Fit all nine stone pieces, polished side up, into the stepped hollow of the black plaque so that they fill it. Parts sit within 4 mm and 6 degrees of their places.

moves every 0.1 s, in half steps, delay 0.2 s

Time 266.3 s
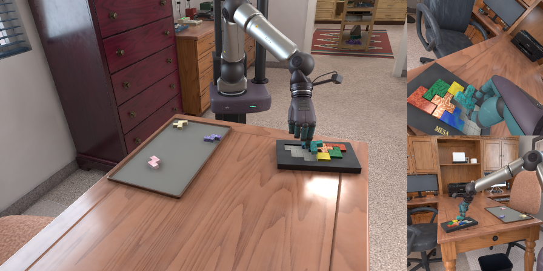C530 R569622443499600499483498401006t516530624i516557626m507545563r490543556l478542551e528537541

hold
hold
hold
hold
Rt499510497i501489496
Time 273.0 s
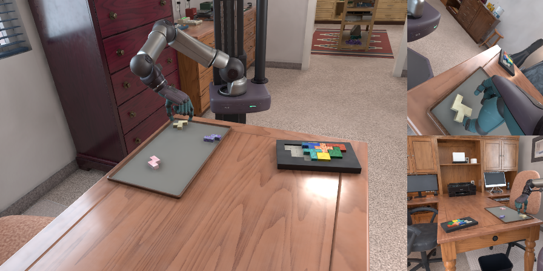C530 R468625503501600498600499491036t515512624i515582626m506544574r490540566l478539559e451563589

hold
hold
R500500502
hold
hold
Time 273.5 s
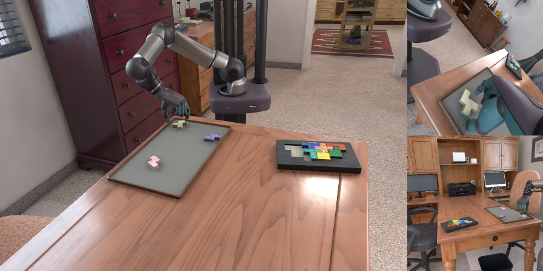C530 R466626504500600500600500497036t515512624i515582626m506544574r490540566l478539559e451564587

hold
R502498500
R504498500
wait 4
R502510502t500506500i500495500
R502522502
R502526502i500495500
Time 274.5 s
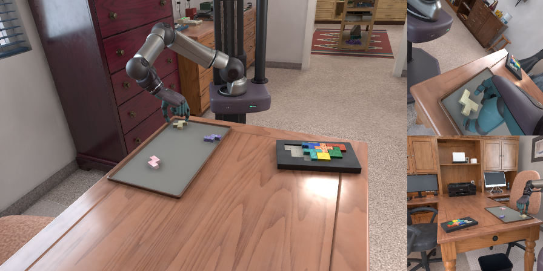C530 R466626504500600500600500497034t515513624i515581626m506544574r490540566l478539559e451564587

R502524500t500504500i500494500
R502514500i500494500
Rt500503500i500494500
Rt500503500i500494500
Rt500504500i500494500
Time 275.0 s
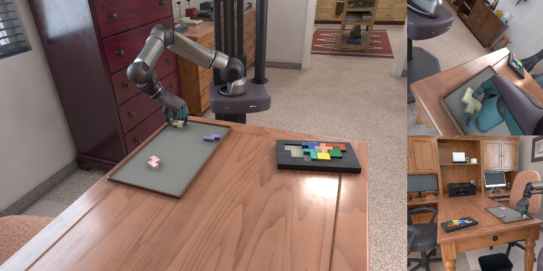C530 R466631504500600500600500497023t515520624i515572626m506544574r490540566l478539559e450566587

Rt499504500i500494500
Rt500502500i501496499
Rt500507499i501492498m500500498r500500499l501500499
Rt501512497i502488496m500500497r500500497l501501497
Rt501513497i501487496m500500497
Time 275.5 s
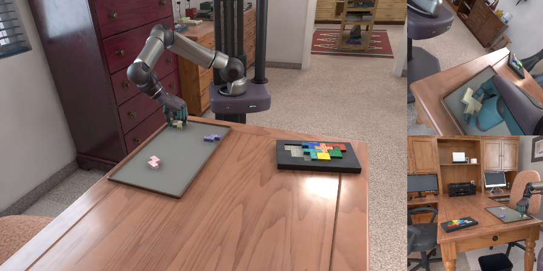C530 R466631504500600500600500497020t515521625i515568626m506544574r490540566l478539559e450566587

Rt501514497i501486496m500500497r500500497l501500497
Rm500500497r500500497l501500498
Ri502487497m500500497l500500498
R502496500m500500497r500500497l500500498
R504482500500504500500
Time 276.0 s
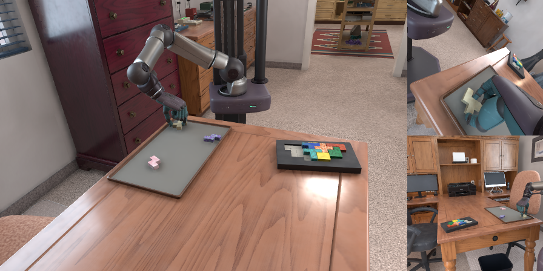C530 R466631504500600500600500497019t515522624i515567625m507544569r490540561l479540555e450566587

R512468495500508500500m500500497r500501497l500501498
R533460482500522500500
R557462464500536500500m500500497l500501498
R584468448500550500500m500501498r500501498l500501499
R603472436500556500500e537450493
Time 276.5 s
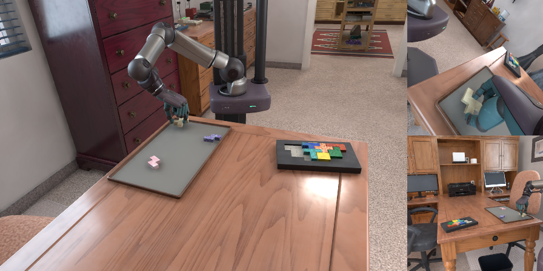C530 R470626502500600500599500488019t515522624i515567625m507544565r490541557l478541552e452562588

R616476428500560500500e541446485
R622480425500560500500m500500499r499502499e548442476
R624484423500558500500
R626488421498558500500
R626492421498556500500
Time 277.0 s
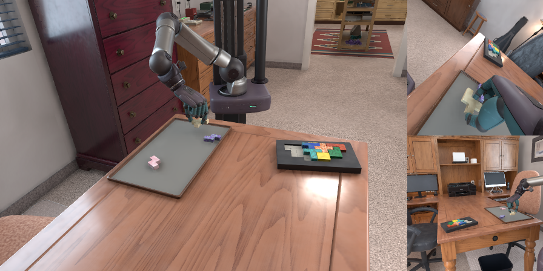C530 R491622489500600501588501452019t515522624i515567625m507545563r490543556l478541551e460552584

R626492421498556500500
R626494421498556500500
R626494419498556498500
R624496419498556500500
R624496421498554500500
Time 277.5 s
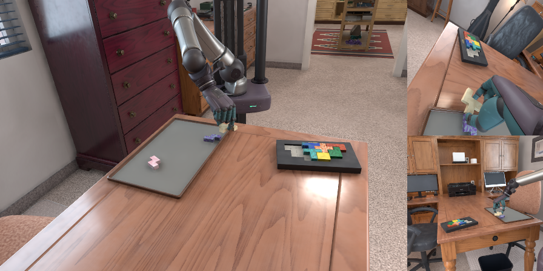C530 R515621474500600502565501424019t515522624i515567625m507545563r490543556l478541551e477539573

R622496423498554500500
R618496425496554500500e629470434
R616496426496554500500e627480435
R614496426496554500500
R614496428498554500500
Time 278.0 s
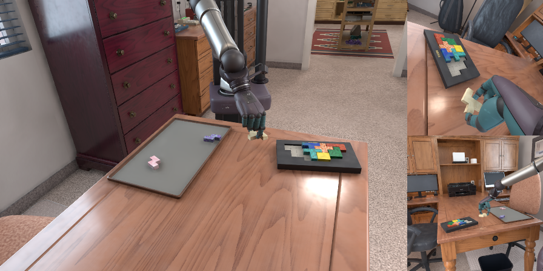C530 R540621458501600502531501405019t515522624i515567625m507545563r490543556l478541551e501531560

R612498430498554500500
R601500435498554502500
R591502443498552502500
R572506455496546502500
R553510468498538500500
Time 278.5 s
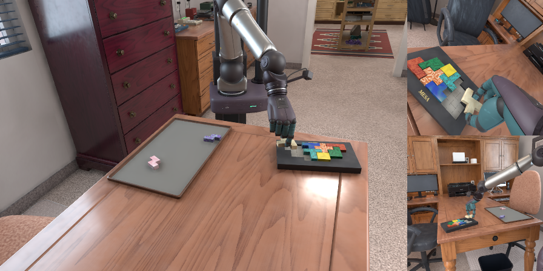C530 R558621446501600501500501400019t515522624i515567625m507545563r490543556l478541551e523533548

R532510480498526500500
hold
hold
hold
hold
